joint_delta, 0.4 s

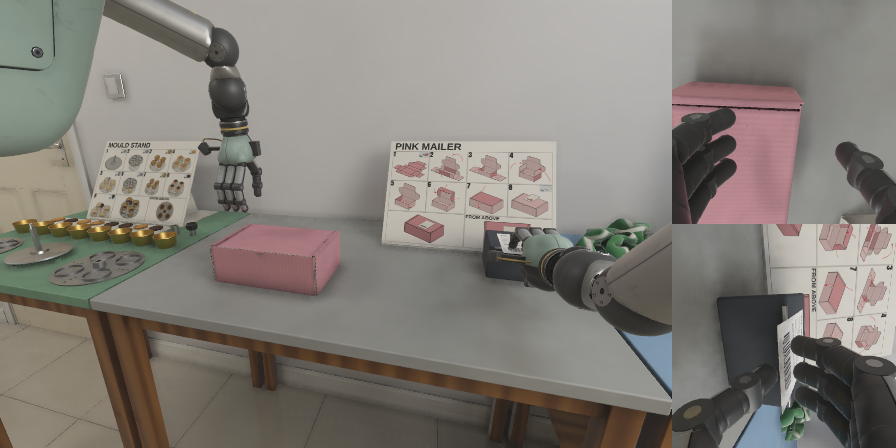R joints 47 62 -100 78 38 -6 82, 674 -434 859, 96 14 -25, 25 4 97, 12, tips 0 -14 143, 23 14 146, 0 15 145, -23 15 146. L joints 106 22 -126 84 -59 12 -24, 626 169 941, 11 0 -99, 99 6 11, 80, tips 0 51 145, 23 -46 146, 0 -46 146, -23 -47 147. Torso joints 777. Base. Camera -16 -313 1121, 88 35 -31, 36 -93 -2

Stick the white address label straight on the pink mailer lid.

R503492505488491502503504t500496502i500502501m500500501r500501501 L500500500500500500500472t500489499i500519500m500519500r500519500 B500500500
